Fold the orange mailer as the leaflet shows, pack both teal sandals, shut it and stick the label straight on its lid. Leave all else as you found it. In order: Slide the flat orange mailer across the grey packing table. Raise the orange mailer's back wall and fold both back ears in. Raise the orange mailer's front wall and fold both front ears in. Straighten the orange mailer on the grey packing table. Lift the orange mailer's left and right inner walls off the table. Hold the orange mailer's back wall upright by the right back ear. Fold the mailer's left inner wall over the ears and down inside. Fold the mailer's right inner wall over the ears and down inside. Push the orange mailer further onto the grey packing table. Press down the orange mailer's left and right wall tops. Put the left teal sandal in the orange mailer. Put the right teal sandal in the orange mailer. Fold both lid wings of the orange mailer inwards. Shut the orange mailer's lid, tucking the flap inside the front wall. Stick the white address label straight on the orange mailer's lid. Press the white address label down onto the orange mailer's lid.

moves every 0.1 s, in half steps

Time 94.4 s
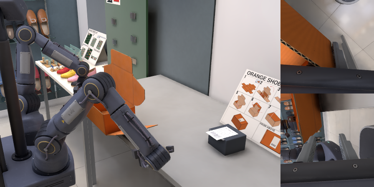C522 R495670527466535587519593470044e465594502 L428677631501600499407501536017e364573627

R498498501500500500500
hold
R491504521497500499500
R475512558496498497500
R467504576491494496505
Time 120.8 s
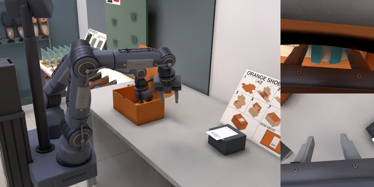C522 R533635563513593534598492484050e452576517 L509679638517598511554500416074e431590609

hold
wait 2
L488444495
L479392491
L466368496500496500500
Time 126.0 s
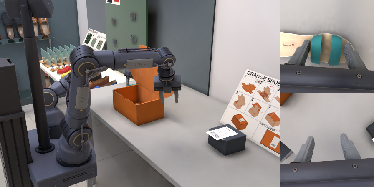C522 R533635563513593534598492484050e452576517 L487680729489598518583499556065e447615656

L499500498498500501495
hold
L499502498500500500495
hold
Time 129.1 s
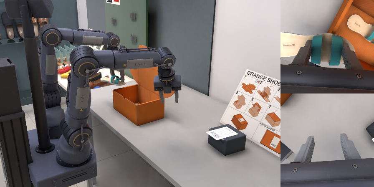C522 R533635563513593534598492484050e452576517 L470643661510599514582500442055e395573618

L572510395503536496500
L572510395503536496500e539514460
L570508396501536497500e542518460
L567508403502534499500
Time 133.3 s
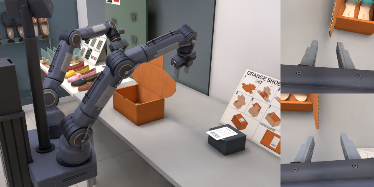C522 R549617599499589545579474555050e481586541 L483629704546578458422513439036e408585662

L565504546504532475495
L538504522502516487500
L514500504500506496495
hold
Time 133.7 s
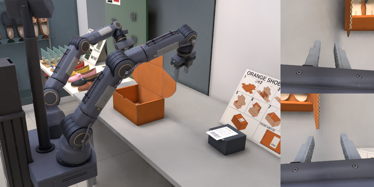C522 R549617599499589545579474555050e481586541 L490629708547575453417520449026e417596672

L498500497502498499495
hold
L499498498500500500495
hold
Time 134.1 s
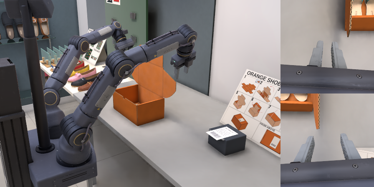C522 R549617599499589545579474555050e481586541 L490629708547575454417521448016e417596672

L499500498500500500495
hold
L497498499500500500497
hold
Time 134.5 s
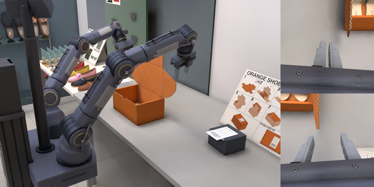C522 R549617599499589545579474555050e481586541 L490629708547575454417521448005e417596672

L499498498500500500497
hold
hold
R499498498 L498500497
hold
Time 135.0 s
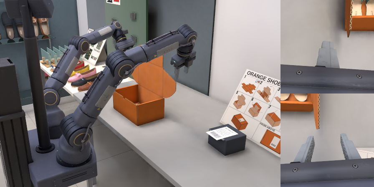C522 R549617599499589545579474555050e481586541 L490629708547575454417520448000e417596672

L499498498
hold
hold
R487520505496504509500 L506502483
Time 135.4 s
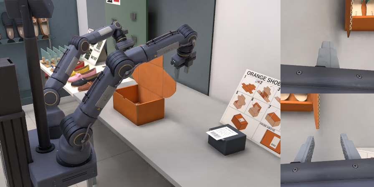C522 R549617599499589545579474555050e481586541 L490629708547575454417520448000e417596672

R476540514492506518492 L516504468
R474548519487504521500 L520504459
R477544520487502521484 L518506462
R480542521488502520500 L516506463
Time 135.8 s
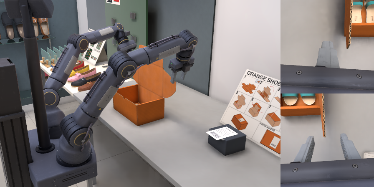C522 R545626603487592538583490554049e484588545 L494631701547575454417520448000e416592667

R481538520489500518500 L514504464
R486522512492500511500 L510502476
hold
hold
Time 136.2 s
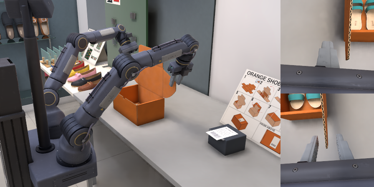C522 R542631606479592533584500554034e487591549 L496632696547575454417521448000e416590665

R499498498500500500466
hold
hold
hold
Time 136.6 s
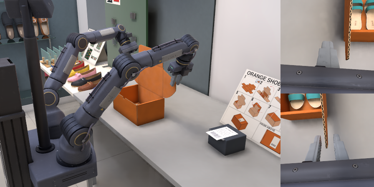C522 R542631606479592533584500554016e487591549 L496632696547575454417520448000e416591665

hold
hold
hold
hold
R478498489501526497500 L481498487e491486484
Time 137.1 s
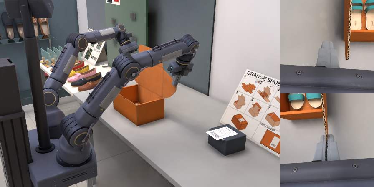C522 R542631606479592533584500554002e487591549 L496632696547575454417520448000e416591665

R456500479503554496500 L468498479
R445502476504566495500 L468494479
R447504484503564496500 L482498489
R449508492501564497500 L489500492
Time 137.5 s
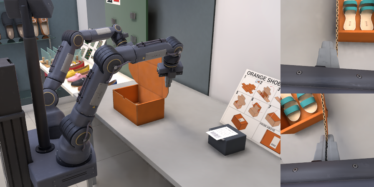C522 R532632602498591540599496513002e469579535 L491631693548575454417521448000e412586661

R448510497500564496500 L485500490
R448512502498564497500 L473500485499498503500
R448512506498564497500 L465502478497498506500
R452514513499564498500 L461502471495500507500
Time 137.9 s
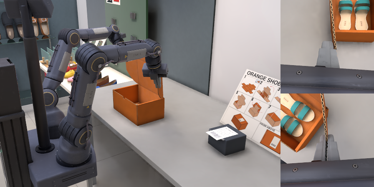C522 R521633603520590539594494466002e455575524 L486632690546575453417518447000e407583659

R455512518501564497500 L464502468495502507500
R458510524501564497500 L465502462495502507500
R460508527503564498500 L469504458495500507500
R463508532503564498500 L474504453495500507500
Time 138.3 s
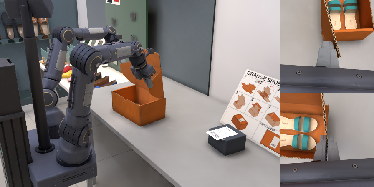C522 R513634608538588530568496426002e452575523 L479633682542576451416512447000e400579655

R469506534502560499500 L481504451495500507500
R480504522500538500500 L488502447496500505500
R492502507497514499500 L495502446
R498502497 L502500446498502501500
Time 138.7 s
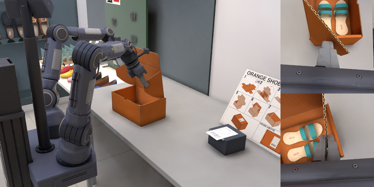C522 R508635613545587521544499410002e453574529 L476634672539576449416508446000e394577652

R498504497496498497500 L507500448e490492483
L511500450e495494482
R496506497497500495500 L514502455
R491516492505500484500 L500514468
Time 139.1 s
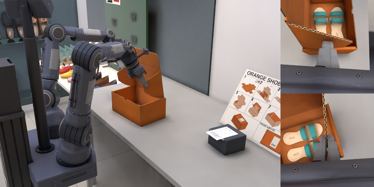C522 R508635613546586522544500410002e452574528 L478634662539576448415507447000e392575649

R482530485512498473500 L486528478
R479536480515492466500 L477536483
R484538479514488464500 L479538487
R488540479513486463500 L481540487
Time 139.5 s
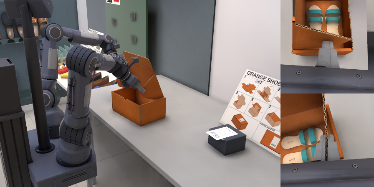C522 R505641610561572533547502412002e449575517 L475640659539576448415507447000e388575649

R492538482511488466500 L485530494500500500516
R494526490505492476500 L480484522
R496510497 L481432548499500503533
L502396545497500504500
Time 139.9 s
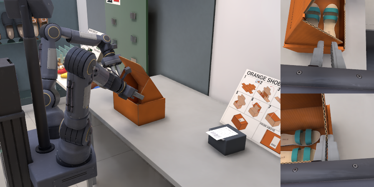C522 R503648607570556544554499416002e449576515 L472641661539576448416507447013e386575650

L529386527496500505529
L543382515497500506500e562508500
L547382510497500506516e572512501
L554390486e573516500
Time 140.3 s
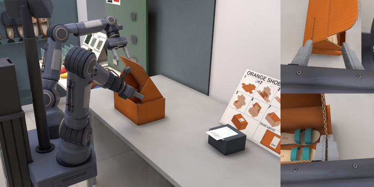C522 R503648607570556543554498416002e449575516 L479614667535577447415502447063e398577650

L558410460497500502503
L564442425
L567474403498500501500
L567502391
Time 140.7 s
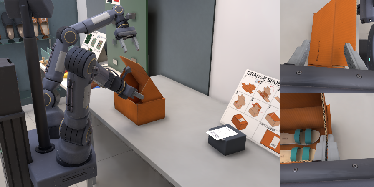C522 R503648607570556543553498415002e449576516 L491602657534577446415500447066e408579647

L563516400
L536514438
L511506478
hold
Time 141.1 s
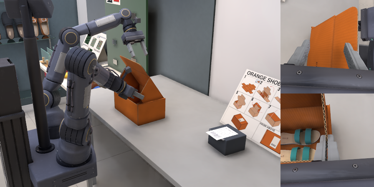C522 R503648607570556543553498415002e449576516 L501604640534577445415500447066e411579642

L498498501
hold
hold
L497498502
hold
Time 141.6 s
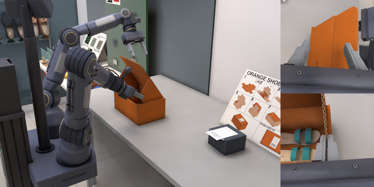C522 R503648607570556543553498415002e449576516 L501604640534576445415500447066e411579642

hold
hold
L500514500500502500500
L501528502
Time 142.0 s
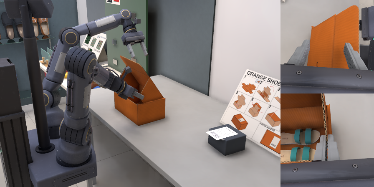C522 R503648607570556543553498415002e449576516 L501606640534576445415500447066e411579642

L498532501500502500500e499498494
L494528497
L485524490500502500500
L477518488
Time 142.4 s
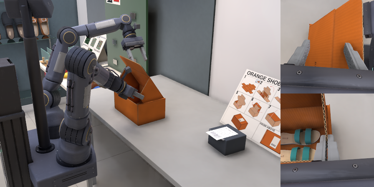C522 R503648607570556543553498415002e449576516 L500612639533576444414500448065e410578641

L474520487
R500496500 L477524488
L480530488
L482532489503500501485
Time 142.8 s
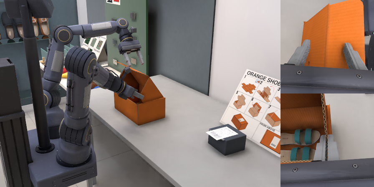C522 R503648607571555544554498416002e449576516 L496617637534576444415500448065e404576641

L481532487
L480530488500502500494
L489530492
L500534500
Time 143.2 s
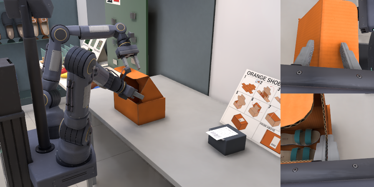C522 R503648607571556544554498416002e449576516 L493622636533576444414500449050e400575641

R500498500 L508538507503500501512
L508538507503500501505
L511536508
L515532510502500499490
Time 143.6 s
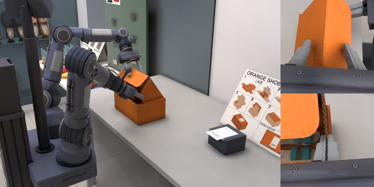C522 R504648607571556543553498415002e449575516 L496629637533576444414500449061e403576642

L515524510507500492500
L509520508512498484490
L508516507514498480490
R497496499499500498518 L506516506514500480500e480494493
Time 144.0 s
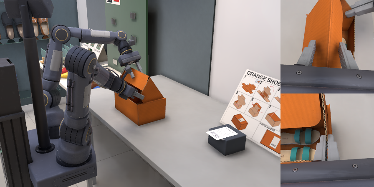C522 R504648607571556543553498415002e449575516 L498632639542575450415514449044e401575642

L505512504509500488500
hold
hold
hold
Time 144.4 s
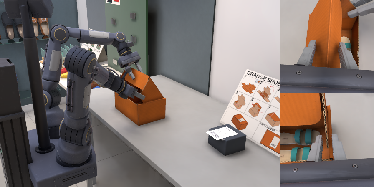C522 R503648607571556543553498415020e449576516 L498633639545575451416518449043e399575641

hold
hold
hold
R493494495
R465472478
